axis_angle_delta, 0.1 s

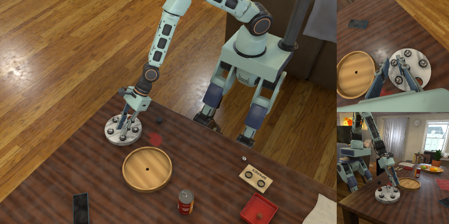R 626 -265 87, 56 -16 -81, -28 -96 0, 27. Camera 1171 373 1147, -52 -38 -76, -58 81 -1

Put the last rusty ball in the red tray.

position: -3.2 -1.3 2.3; rotation: 0.00 0.00 -1.00 2.0
